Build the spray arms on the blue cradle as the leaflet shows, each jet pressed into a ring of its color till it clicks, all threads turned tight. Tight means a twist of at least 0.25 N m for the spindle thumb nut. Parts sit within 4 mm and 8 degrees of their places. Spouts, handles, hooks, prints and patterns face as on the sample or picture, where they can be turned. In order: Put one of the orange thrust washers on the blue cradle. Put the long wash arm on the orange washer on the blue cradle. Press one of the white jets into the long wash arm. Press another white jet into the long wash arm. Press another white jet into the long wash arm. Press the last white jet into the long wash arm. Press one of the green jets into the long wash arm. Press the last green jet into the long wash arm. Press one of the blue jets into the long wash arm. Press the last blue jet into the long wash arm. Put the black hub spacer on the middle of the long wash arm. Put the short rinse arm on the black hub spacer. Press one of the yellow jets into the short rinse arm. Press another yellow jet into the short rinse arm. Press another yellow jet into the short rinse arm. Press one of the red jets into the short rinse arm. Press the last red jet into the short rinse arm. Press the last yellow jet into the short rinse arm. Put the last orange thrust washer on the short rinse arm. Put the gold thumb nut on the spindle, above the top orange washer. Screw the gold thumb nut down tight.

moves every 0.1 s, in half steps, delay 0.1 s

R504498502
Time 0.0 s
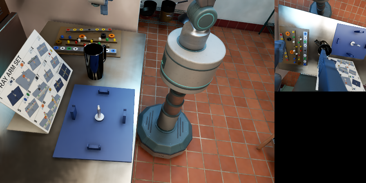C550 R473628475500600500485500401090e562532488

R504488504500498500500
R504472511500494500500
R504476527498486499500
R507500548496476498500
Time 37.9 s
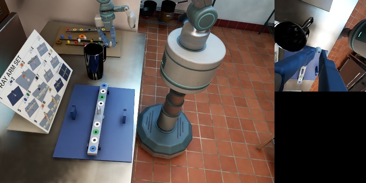C550 R483663462516598490599484500015e545540482

R512508392
R507508392498502499500
R505508393
R501508391
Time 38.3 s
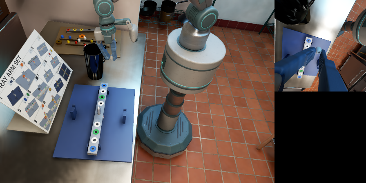C550 R486666436517598490599483500015e544542472

R499508392
R494506392
R491506393497502501500
R487506393
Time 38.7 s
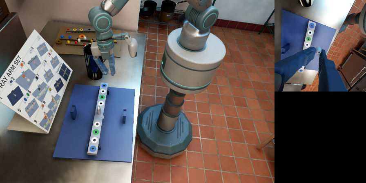C550 R485667415517598490599483499015e541548461

R485506392
R484506394
R482506393
R480508394
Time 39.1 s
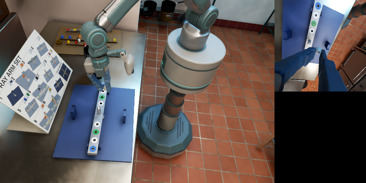C550 R482669389517598490599483499015e537557448

R479512395499502502500
R480522398
R480532402
R481550412496502503500
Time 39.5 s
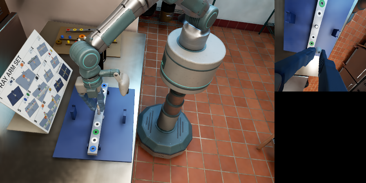C550 R477673367517598490599483498015e533572435

R483568422
R489582443
R492588462
R496578482
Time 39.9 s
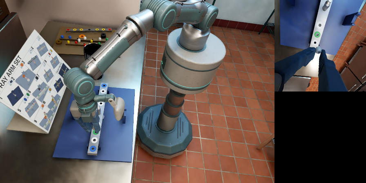C550 R475686352516598489599483497015e529593424

R498566495
R501546503
R503530504
R503512504
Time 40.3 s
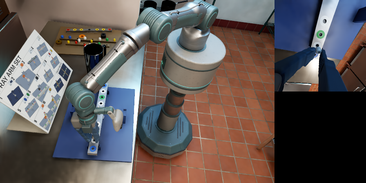C550 R474701350516598489599484497015e527605421

hold
hold
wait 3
R504494506
hold
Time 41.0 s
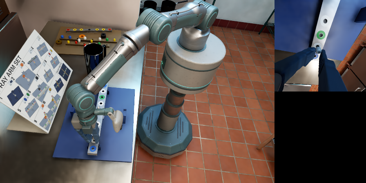C550 R474703350516598489599484497015e526606421

hold
hold
hold
hold
hold
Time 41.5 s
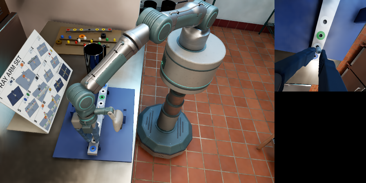C550 R474702350516598489599484497015e526605421

hold
R502502501499500488500
R501508498499500479500
R500512500499500484500
R504508502
